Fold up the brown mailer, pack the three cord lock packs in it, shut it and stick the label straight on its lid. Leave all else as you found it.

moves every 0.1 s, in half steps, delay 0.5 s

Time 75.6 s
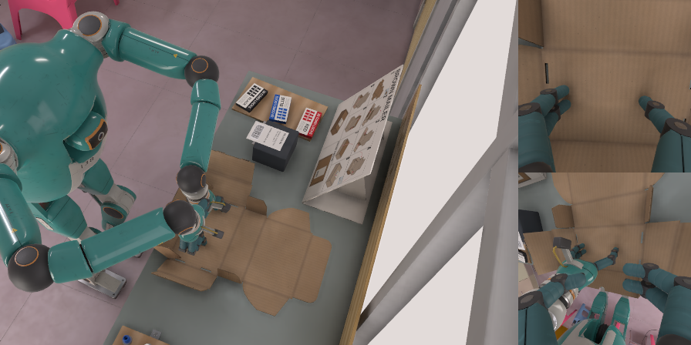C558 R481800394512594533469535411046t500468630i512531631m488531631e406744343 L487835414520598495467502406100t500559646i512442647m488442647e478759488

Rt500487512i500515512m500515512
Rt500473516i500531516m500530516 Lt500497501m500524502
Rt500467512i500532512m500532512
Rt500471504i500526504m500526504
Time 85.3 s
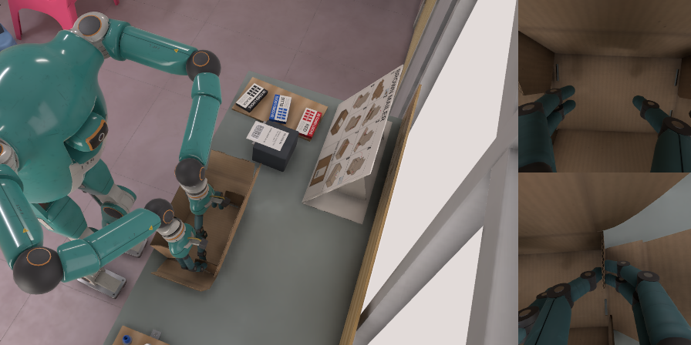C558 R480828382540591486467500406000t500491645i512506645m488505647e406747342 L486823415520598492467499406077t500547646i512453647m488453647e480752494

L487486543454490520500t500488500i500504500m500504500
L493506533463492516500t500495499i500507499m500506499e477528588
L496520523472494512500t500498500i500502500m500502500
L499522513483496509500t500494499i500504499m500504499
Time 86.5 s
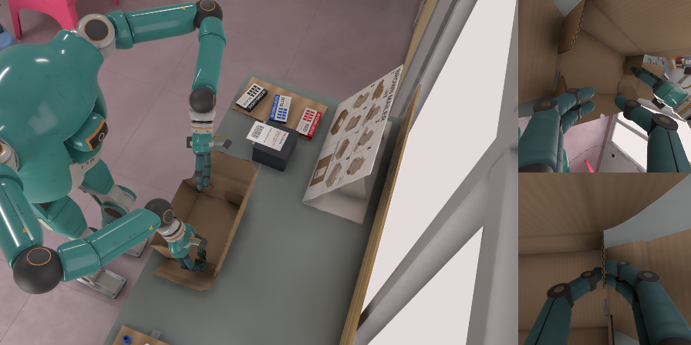C558 R480828382540591486467500406000t500491645i512506645m488505647e406747342 L479811433501571429493429429032t500525644i512476646m488476646e478761549

L503498499
hold
hold
hold
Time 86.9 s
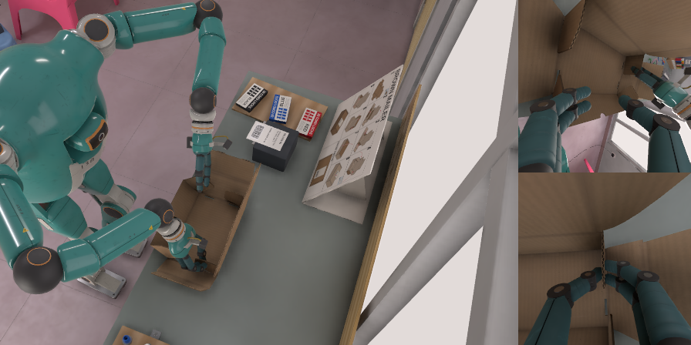C558 R480828382540591486467500406000t500491645i512506645m488505647e406747342 L479811433500571429493429430040t500529646i512472646m488473646e478761549

L500504500
L500512500
L500516500
L501514498
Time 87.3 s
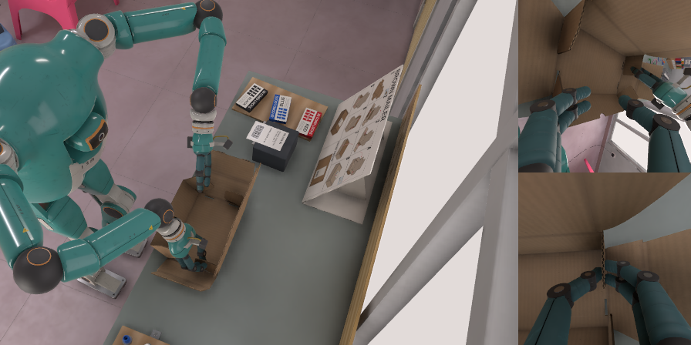C558 R480828382540591486467500406000t500491645i512506645m488505647e406747342 L479811433500571429493429430040t500529646i512472646m488472646e478761549

L506510497
L512512495
L518514492
L527516490
L529518489
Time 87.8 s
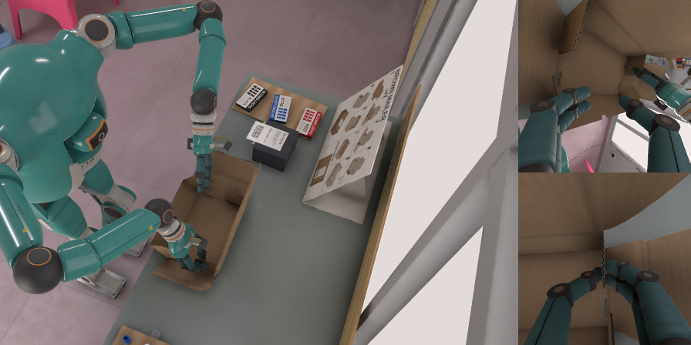C558 R480828382540591486467500406000t500491645i512506645m488505647e406747342 L479813433500571429493429430040t500529646i512472646m488472646e478763548

L529522489
L528524488
L526526487
L525526489
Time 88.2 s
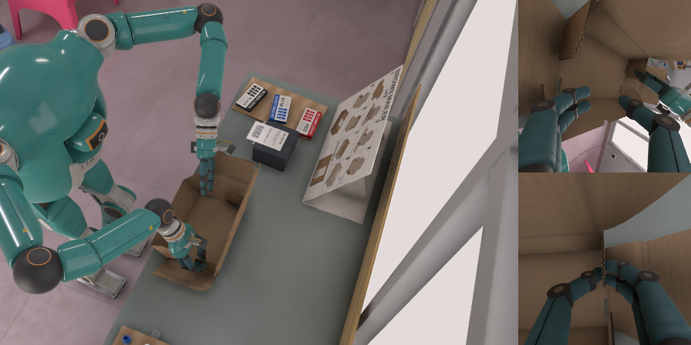C558 R480828382540591486467500406000t500491645i512506645m488505647e406747342 L483816432500571429493429429040t500529646i512472646m488472646e478765547

L518524492
L513522494
L511518497
Li500499501
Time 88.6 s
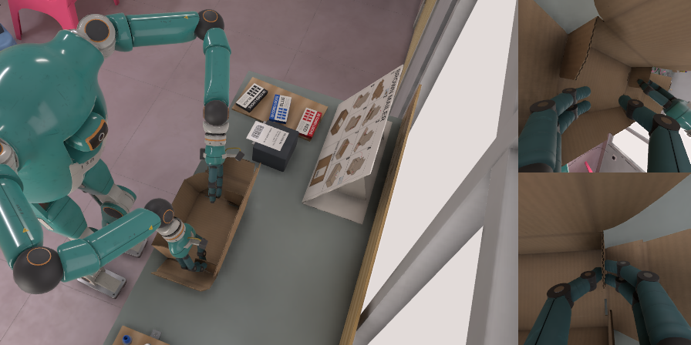C558 R480828382540591486467500406000t500491645i512506645m488505647e406747342 L489821429500571429493429429040t500529646i512472646m488472646e479768543

hold
L501502498
Rt500523487m500478487
hold
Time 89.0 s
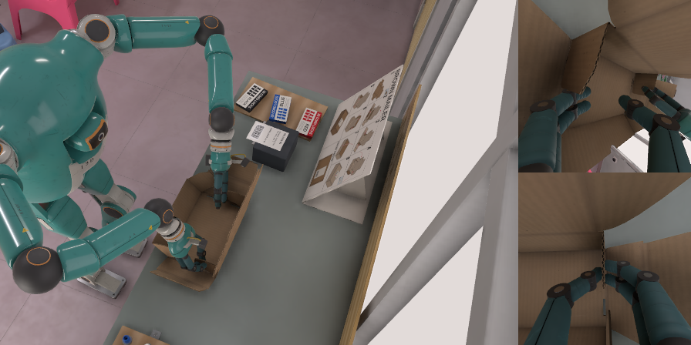C558 R479828382540591486467500406000t500491645i512506645m488505647e406747342 L492825428500571429493430429040t500529646i512473646m488472646e479771541

hold
hold
L501506498
L501512498
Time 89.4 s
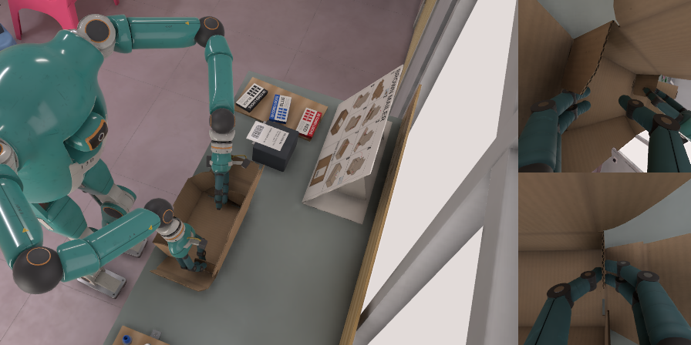C558 R479828382540591486467500406000t500491645i512506645m488505647e406747342 L493826428500571429493430429040t500529646i512472647m488472646e479771541

L500514500
L502514501
hold
L500504500
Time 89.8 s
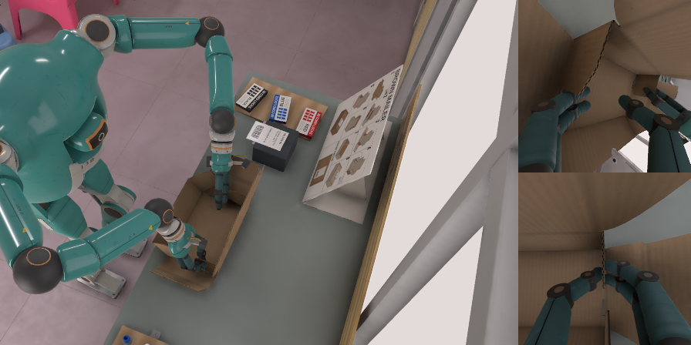C558 R479828382540591486467500406000t500491645i512506645m488505647e406747342 L493826428500571429493429429040t500529646i512472647m488472646e479771541

hold
hold
L500490500
L498480499
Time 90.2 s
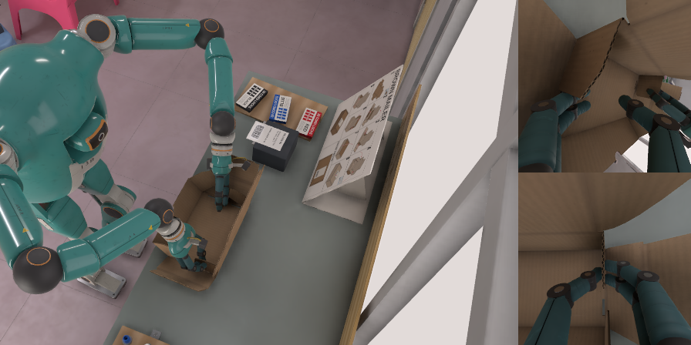C558 R479828382540591486467500406000t500491645i512506645m488505647e406747342 L493829428500571429493429430040t500529646i512472647m488472646e479773541

L498466499
L498456499
L496450502505504499500
L493448508510508499500
L490442513520514497500
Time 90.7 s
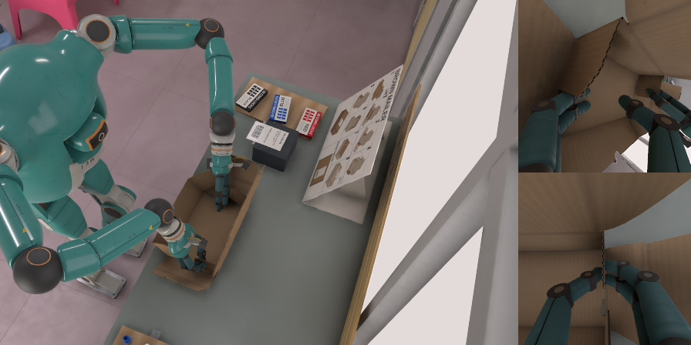C558 R480828382540591486467500406000t500491645i512506645m488505647e406747342 L493827428500571429493429429040t500529646i512472647m488472646e479772541

L487440518527518497500
L487450518525518496500
L489464515520514497500
L494482506
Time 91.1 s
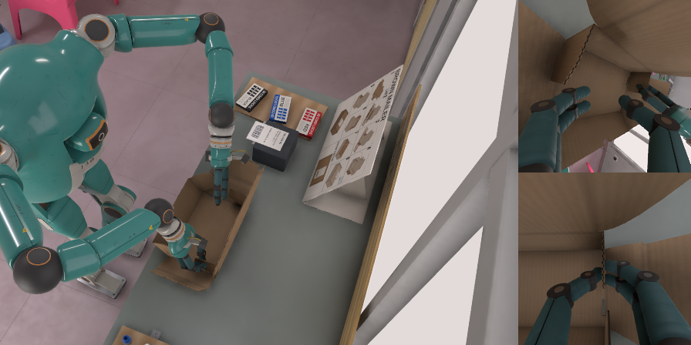C558 R480828382540591486467500406000t500491645i512506645m488505647e406747342 L491816428499573432491432427040t500529646i512472647m488472646e480766541

hold
hold
L500500500
R498510499
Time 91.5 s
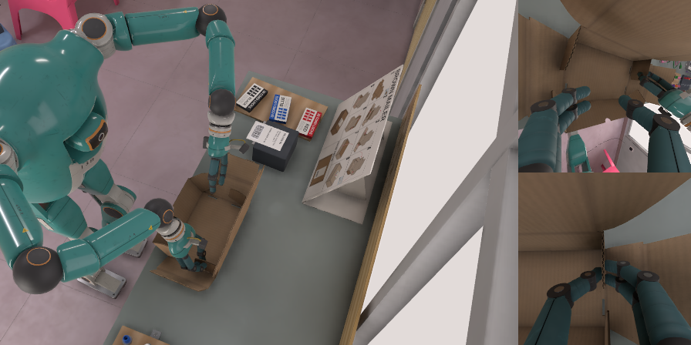C558 R480828382540591486467500406000t500491645i512506645m488505647e406747342 L488806433494584446480446418040t500529646i512472647m488472646e481756538

R497516501500500500500
R497520501
R497522498500500500500
R498524499500500500500 L503502499
R498524499
R499522497499500502500
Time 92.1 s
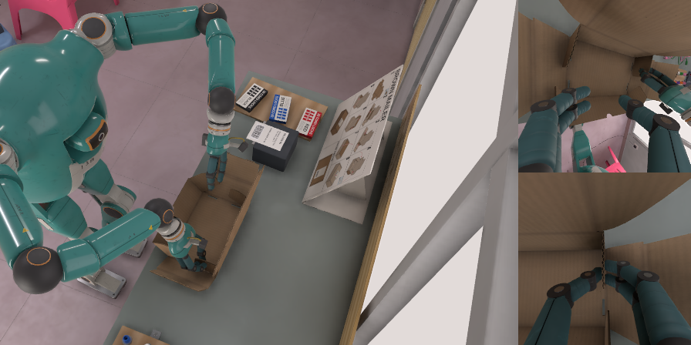C558 R479828382540591486467500406000t500491645i512506645m488505647e406747342 L488805433493585447479447418040t500529646i512472647m488472646e481755537

R502522497
R502522497
Rt500524486m500479489
hold
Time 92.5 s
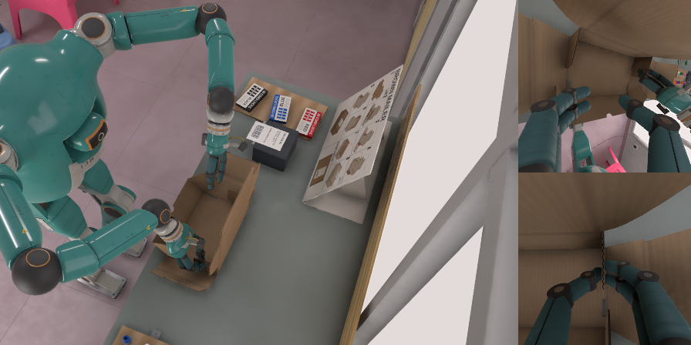C558 R479829382542590486467501406000t500491645i512506644m488505647e405749341 L488805433493584447479447418040t500529646i512472647m488472646e481756537

hold
R503522495e499528497 L497504510509498500500
R502522497e499530495 L489508524516496500500
L479514536525492500500
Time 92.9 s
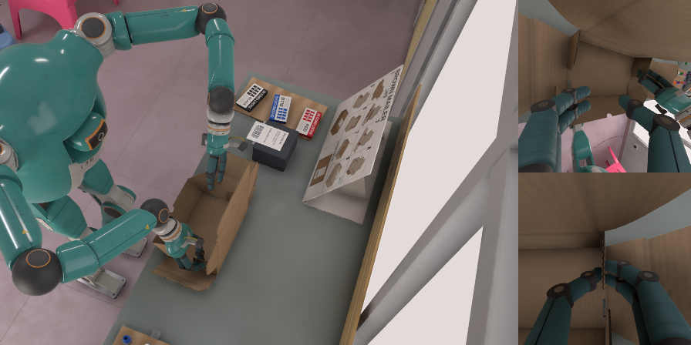C558 R478830383543589485467500406000t500492645i512506644m488505647e406749341 L488805433493584447479447418040t500529646i512472647m488472646e481756537

L473522547531490502500e499472497
R500520496 L477528540527492501500
L484540528518496501500
L492552514
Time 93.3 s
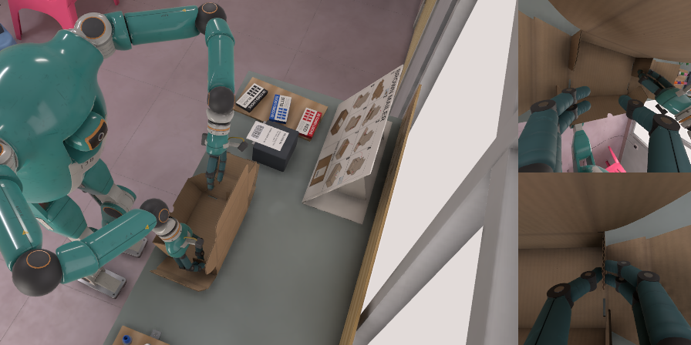C558 R478830383543589485467500406000t500492644i512506645m488505647e405751341 L487805435494587450480450416040t500529646i512472647m488472646e481754537

L498552499497502501500
L507534476484510504500
L513516457471518506500
L507508447463524509500
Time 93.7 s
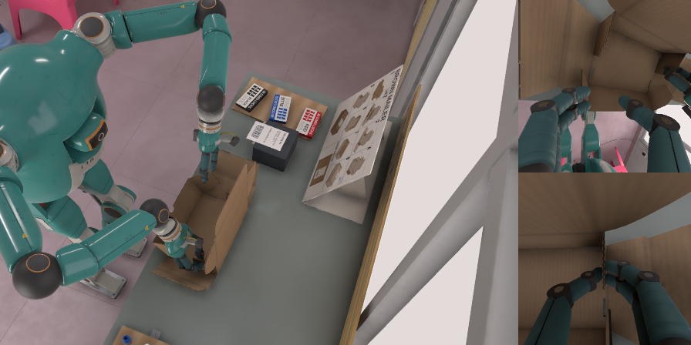C558 R478830383543589485467500406000t500492644i512506645m488505647e405752340 L482811444496594467486467407040t500529646i512472647m488472646e481751537

L494508446462524510500
L477510452469520510500
L465514464477516508500
L462518474485508505500
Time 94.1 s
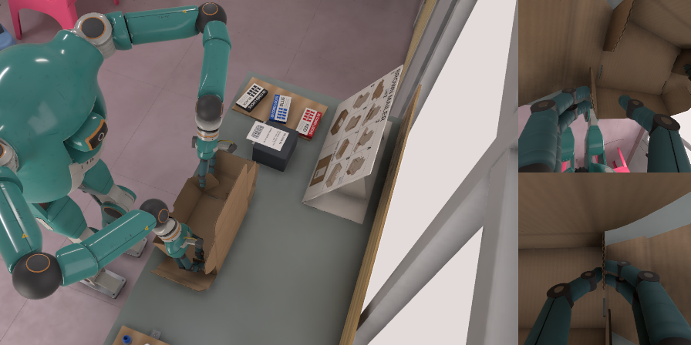C558 R478830383543589485467500406000t500492644i512506645m488505647e405752340 L481819442492592462482461410040t500529646i512471647m488472646e481758538

L465520485
L473518491m500501500
L484508496
L499490497
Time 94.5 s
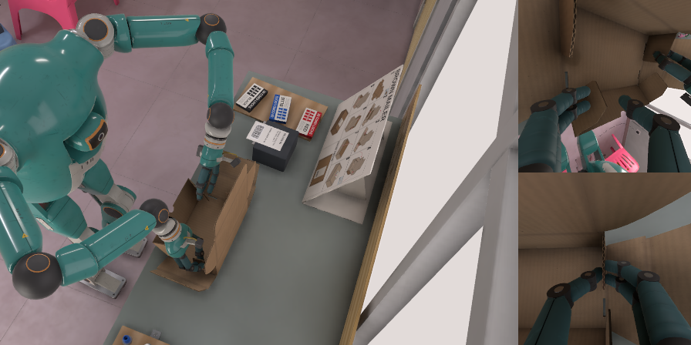C558 R478830383543589485467500406000t500492644i512506645m488505647e405752340 L478821431478579443472439426041t500529646i512472647m488471646e481768537

L514468499
L529444505498492499500e502460513
L534430513497484498500
L530438517495482497500
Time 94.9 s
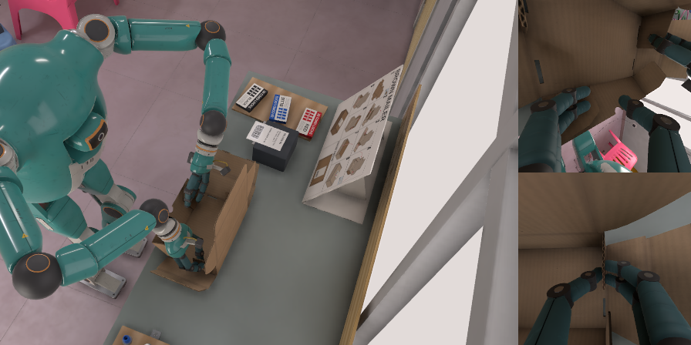C558 R478830383543589485467500406000t500492644i512506645m488505647e405752340 L471824428476576440471435429040t500529646i512472647m488472646e481771536

L522458515495484497500
L514480508497490498500
hold
L503500499
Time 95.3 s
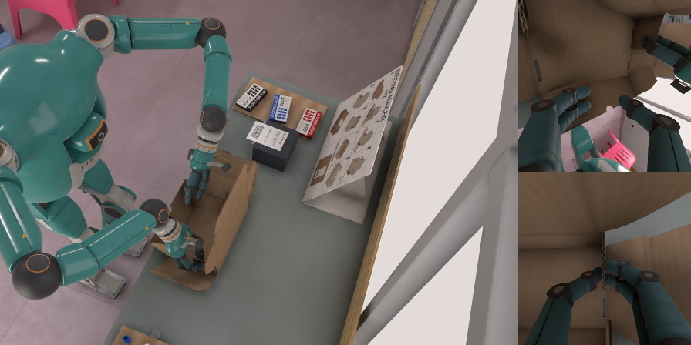C558 R478830383543589485467500406000t500492644i512506645m488505647e405752340 L475815429479576438474435429040t500529646i512472647m488472646e481764539

hold
hold
hold
L504502498
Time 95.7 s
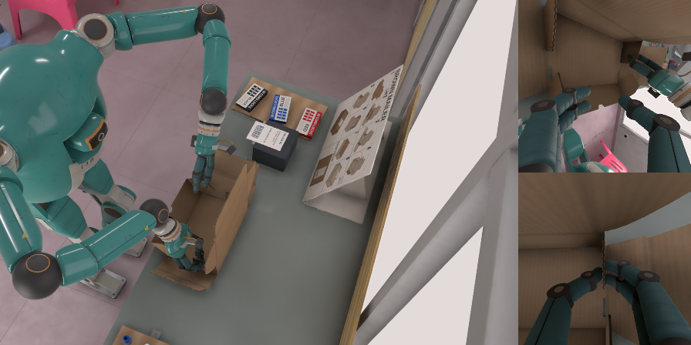C558 R478830383543589485467500406000t500492644i512506645m488505647e405752340 L478807431486574434479433429040t500529646i512472647m488472646e480760543

hold
hold
L503502499
hold
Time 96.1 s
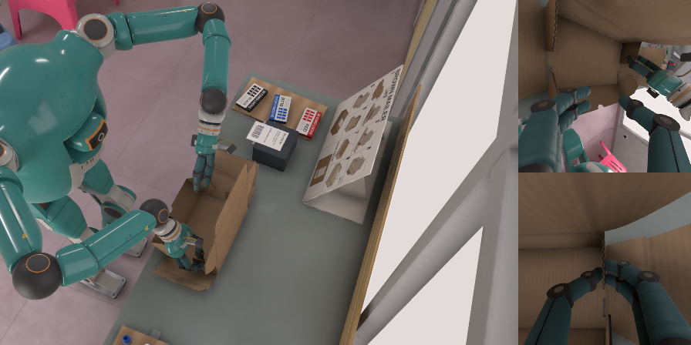C558 R478830383543589485467500406000t500492644i512506645m488505647e405752340 L478807431486574434479433429040t500529646i512472647m488472646e480760544

hold
L503504502499498502500t500495500i500506500m500505500
L506508506496496502500
L507510508495494501500t500495500i500506500m500505500
L508512509493494501500t500495500i500506499m500505500
L508512509493494501500t500495500i500506499m500505500
L507512511493494501500t500495500i500506500m500505500
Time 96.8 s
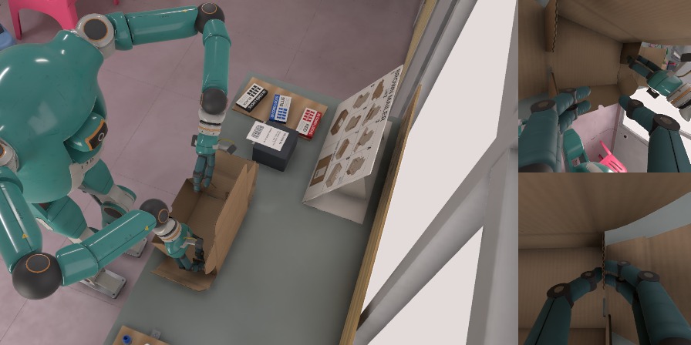C558 R478830383543589485467500406000t500492644i512506645m488505647e405752340 L479807431486574434479433429040t500529646i512472647m488472646e479761544

L507512511493494501500t500495500i500505500m500505500
L508512509493494501500t500495500i500505500m500505500
L508512509493494501500t500495500i500505500m500505500
L507512508493494501500t500495500i500505500m500505500
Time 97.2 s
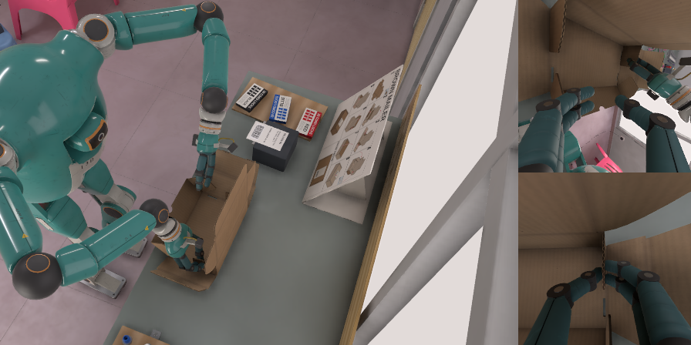C558 R478830383543589485467500406000t500492644i512506645m488505647e405752340 L480809433489571430483430431026t500522646i512479647m488479646e478763548

L505508507495494501500t500495500i500505500m500505500
L504508505497496501500t500495500i500505500m500504500
L503506502t500495500i500505500m500504500
Lt500495500i500505500m500504500
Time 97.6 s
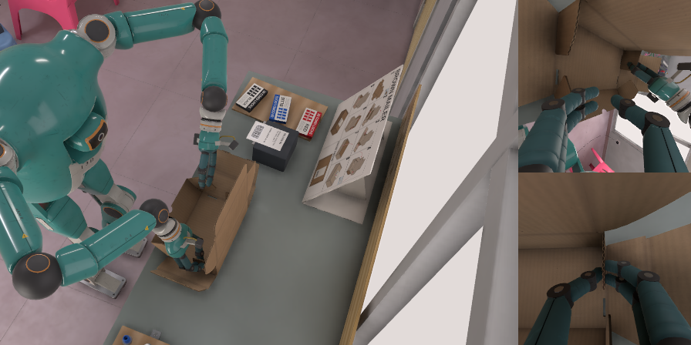C558 R478830383543589485467500406000t500492644i512506645m488505647e405752340 L481811436492567426486426434014t500516646i512485647m488485646e476764553

Lt500496500i500504500m500504501
Lt500497499i500503499m500502500
Lt500489494i500509496m500508496
L504506498t500480489i500516492m500515492
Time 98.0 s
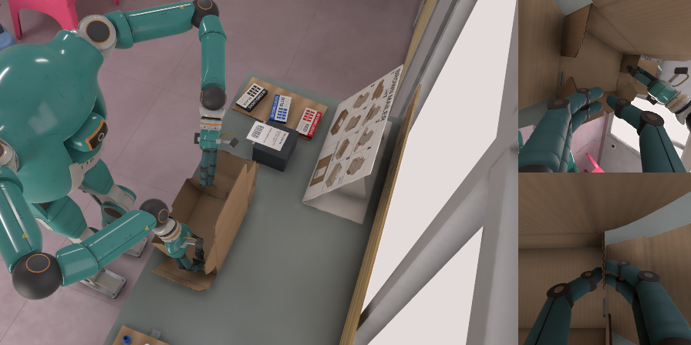C558 R478830383543589485467500406000t500492644i512506645m488505647e405752340 L482813437494564424488424436002t500510646i512491647m488491646e475765555

L504512498t500479487i500517491m500516491
L503514499t500487493i500511495m500510496
L505514499t500494497i500505498m500504499
L509516496t500501500i500500501m500498501
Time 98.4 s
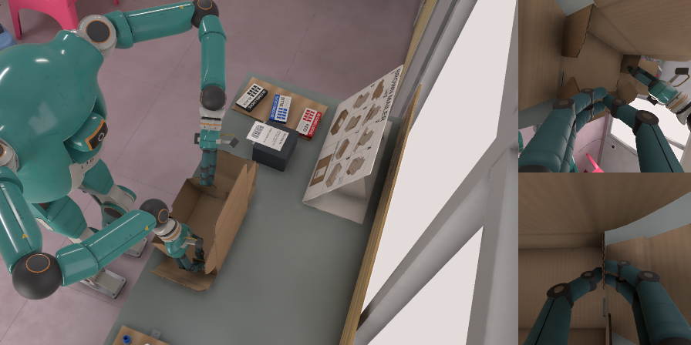C558 R478830383543589485467500406000t500492644i512506645m488505647e405752340 L482813437494564424488424436000t500505645i512496646m488495646e475765555

L515514495t500501500i500499500m500496501
L520516493
L527516490
L530518487i500501500
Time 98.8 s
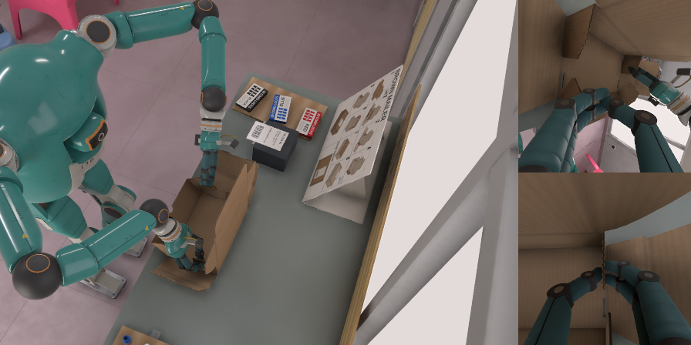C558 R478830383543589485467500406000t500492644i512506645m488505647e405752340 L483814437494564423488423437000t500503644i512498646m488499645e475766554

L530520487t500499499i500501500m500495501
L529520486
L526520487
L522516490
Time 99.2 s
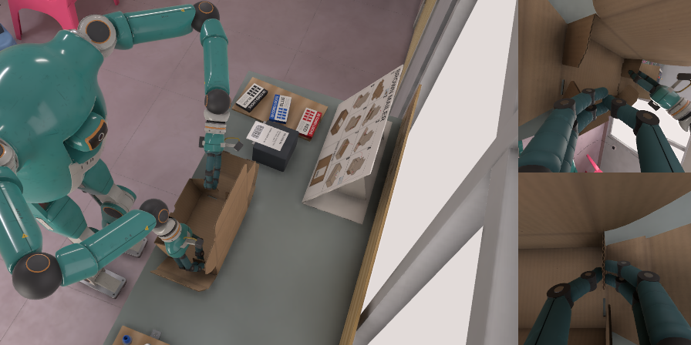C558 R478830383543589485467500406000t500492644i512506645m488505647e405752340 L487815435494564424488424437000t500505645i512496646m488499645e476768552

L517514494
L512510495
L506508497
L504508498
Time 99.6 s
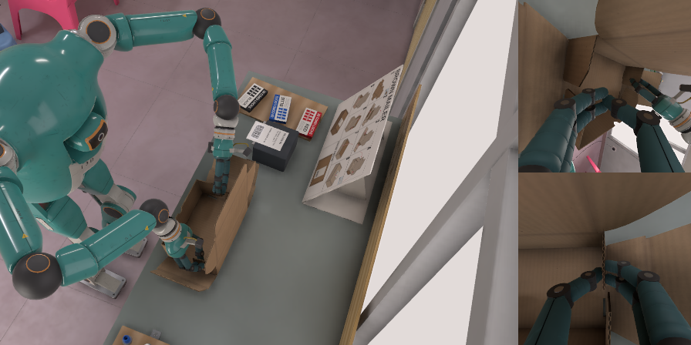C558 R478830383543589485467500406000t500492644i512506645m488505647e405752340 L493818433494564424488424436000t500505644i512497646m488497645e477771548

hold
L501506498
hold
hold
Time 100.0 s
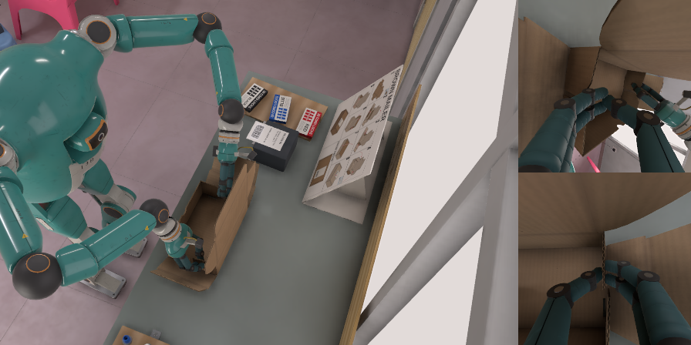C558 R478830383543589485467500406000t500492644i512506645m488505647e405752340 L495820432494564424488424436000t500505644i512497646m488496645e477773547

L503508499
L503512499
L500516500i500501500
L500520500
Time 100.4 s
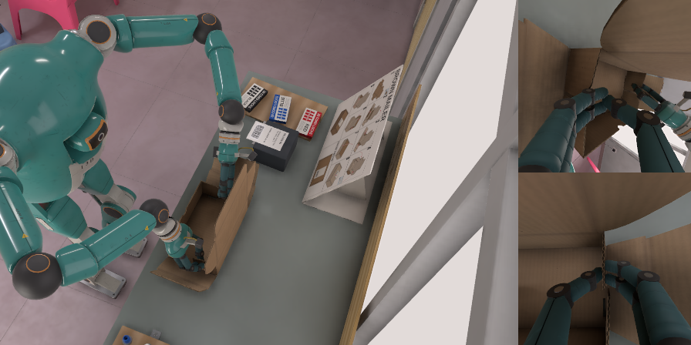C558 R478830383543589485467500406000t500492644i512506645m488505647e405752340 L495820432494564424488424436000t500505644i512497646m488497645e477773547

L500522500
L501524498i500499500
L501526498
hold
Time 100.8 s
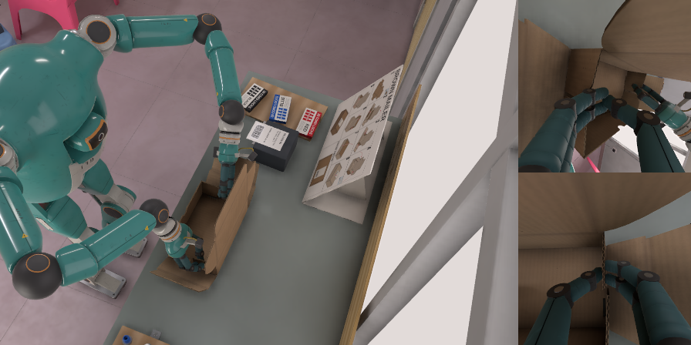C558 R478830383543589485467500406000t500492644i512506645m488505647e405752340 L495821432495564424488424437000t500506644i512498646m488498644e477773547

Lt500498499i500497501
hold
Li500496501m500492502
R504502498500500500500
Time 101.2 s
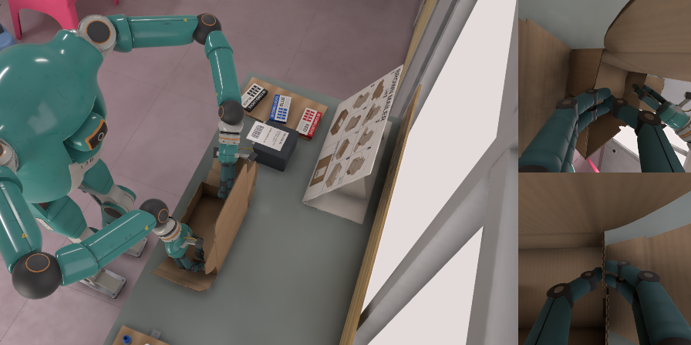C558 R478830383543589485467500406000t500492644i512506645m488505647e405752340 L495821432495564424488424437000t500507644i512501645m488501644e477773547

Lm500492503
Lt500498499m500492503
Li500494502
hold
R503502499500500500500 Lt500498499i500493502
hold
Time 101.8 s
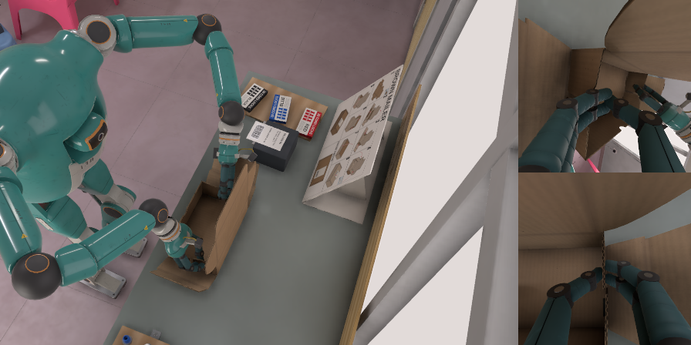C558 R478830382544589485467501406000t500492644i512506645m488505647e405752340 L496822431495564424488424437000t500508644i512503644m488501643e477774546

hold
hold
Rt500514492i500489495m500486493 L499524502t500499500i500492503
Rt500503499i500498499m500498499 L499526502
Rt500499500i500501500m500501500 L498528503
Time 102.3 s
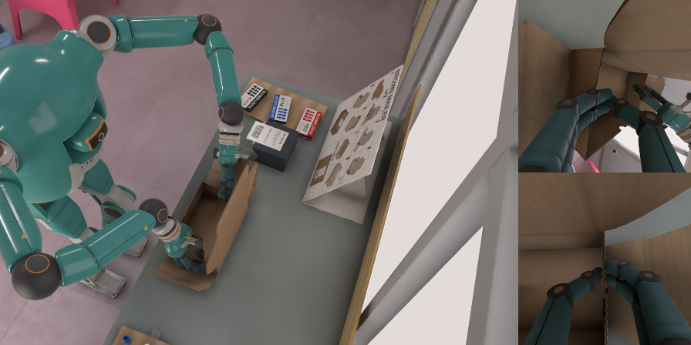C558 R478829383544588485467500406000t500492644i512506645m488505647e405752340 L496822431495564424488424437000t500509644i512503643m488500644e477773546

Rt500498500i500503500m500503500 Lt500499499
Rt500497500i500503500m500503500 Li500492503
Rt500494499i500506500m500508499 L499528502501500503500t500499499
Rt500485500i500515501m500517499 Li500491503
Rt500484500i500517501m500519499
Rt500488501m500514500
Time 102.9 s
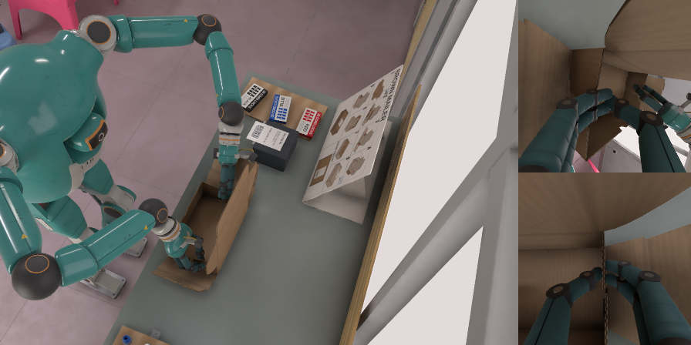C558 R478829383544589485467500406001t500489645i512508645m488508648e405752340 L496822431495564423487423437000t500509644i512503643m488501643e477774547

Rm500507500 Lt500499500
Ri500503500
Li500490504
R501496498501500503500
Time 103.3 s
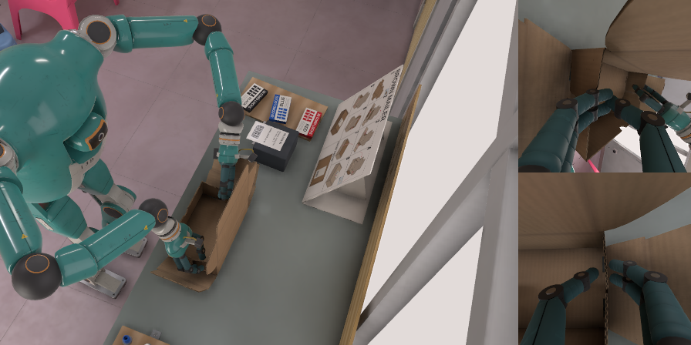C558 R478830383544589485467501406027t500477645i512521646m488521647e405752340 L496822431495564423488423437000t500510644i512503642m488502643e477774546

R497486498501500505500
R494464494503500506500 Lt500500499
R489430487507500508500
R484410475514500515500 Li500489504
R475420451524500523500 Lm500490504
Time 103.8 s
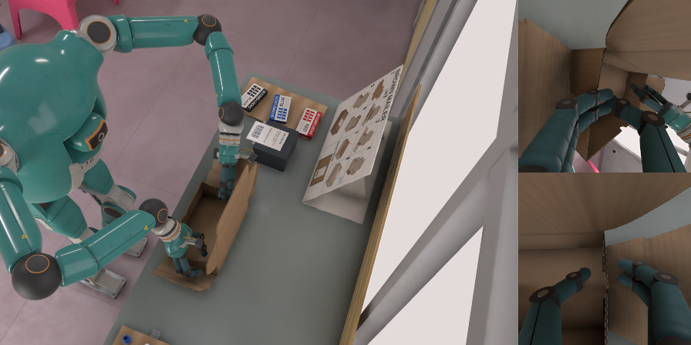C558 R478830383544589485467500406039t500471645i512527646m488528647e405752340 L496822431495564423488423437000t500510644i512503642m488502643e477774546

R468444431527500525500
R460470413520498518500e430486474 L499528502
R456490404512498511500e428488477
R457498402508498507500
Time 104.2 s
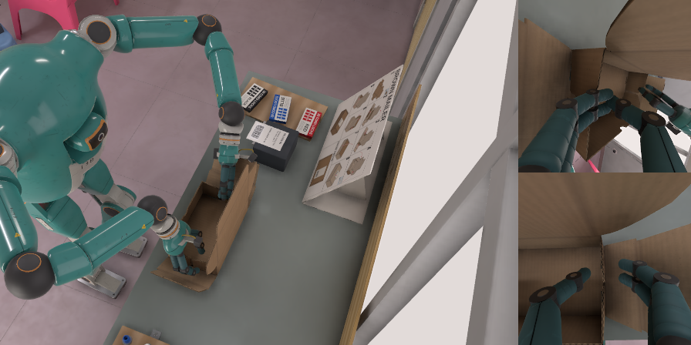C558 R476818381539592489467502406039t500471645i512528646m488528647e399744338 L496822431495564423488423437000t500511643i512503642m488502643e477774546

R463508412506496506500 Lt500499500m500489504
R471534433507496504500
R484546459510498499500 L499528502
R497552482511496497500
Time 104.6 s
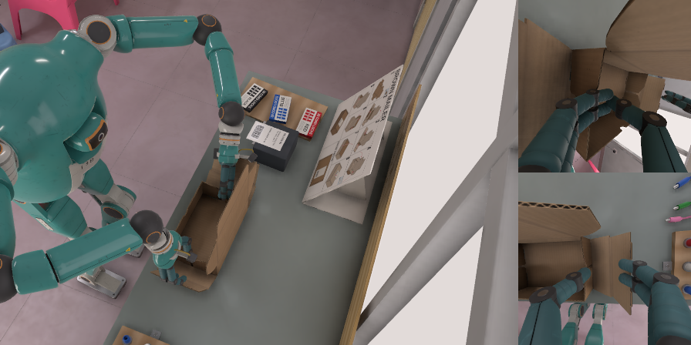C558 R468808365525597503466512407039t500471645i512528646m488528647e384740332 L496822431495564423488423437000t500511643i512504642m488503642e477774547

R502550497511496497500 Li500488505
R505540503509498496500
R503526502506498497500
R503512502
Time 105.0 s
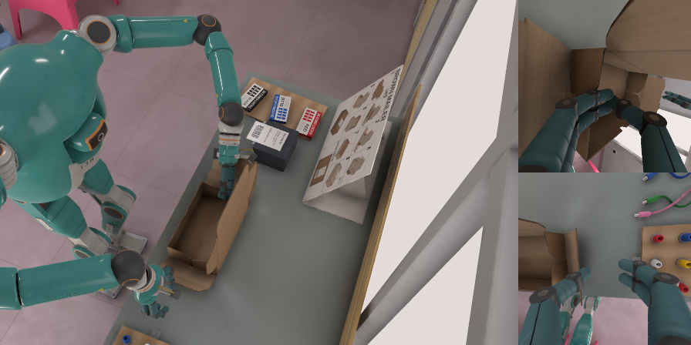C558 R460811348522597510468517407039t500471645i512528646m488528647e374742330 L496822431495564423488423437000t500511643i512504642m488503642e477774546

hold
R503502499
hold
R502504504505500499500
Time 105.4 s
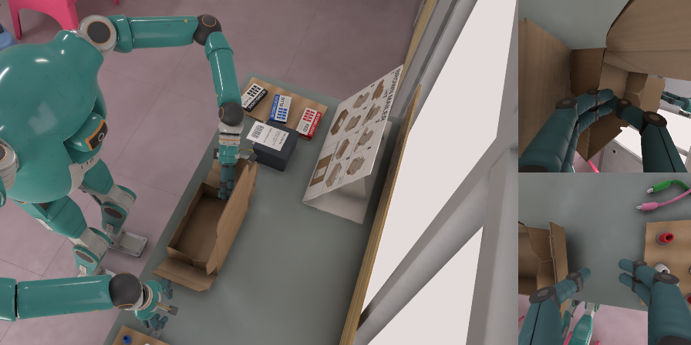C558 R460820348525595518471525408039t500471645i512528646m488528647e374746329 L496822431495564423488423437000t500511643i512504642m488503642e477774546

R507510516517496494500 Li500487505
R514516529531490490500
R520522541547484486500
R524518551555484481500
